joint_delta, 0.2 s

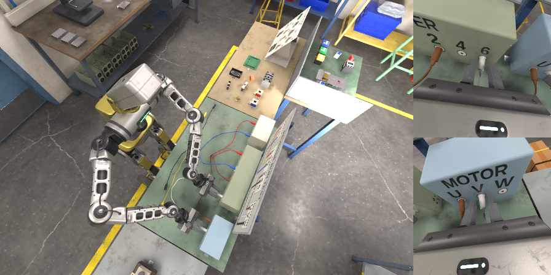R joints 100 56 -124 96 29 -34 -96, 615 -314 67, 81 0 -59, 0 -100 0, 26. L joints 90 -15 -113 57 44 -63 -84, 610 -124 70, 81 0 -59, 1 -100 0, 26. Torso joints 403. Base. Camera 589 -338 1154, -16 40 -90, 89 46 5

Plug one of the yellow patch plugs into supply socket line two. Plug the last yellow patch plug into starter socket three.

R523528497546505476491500 L533514519589510406556500 B500500500
